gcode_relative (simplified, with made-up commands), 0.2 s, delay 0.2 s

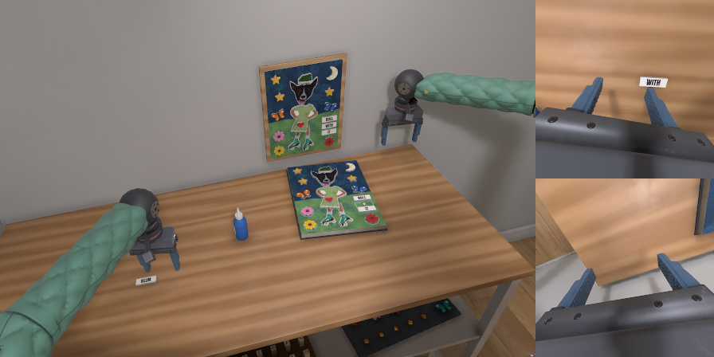R 949 -294 83, 0 0 -100, 20 98 0, 99. L 698 549 58, 0 -1 -100, 27 96 -1, 67. Base. Camera 5 417 835, 76 -19 -63, -29 -96 -7

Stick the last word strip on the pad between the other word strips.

T2 G91 G1 X2.2 Y11.9 Z-10.0 A-0.1 B-0.2 C2.6 S66.8
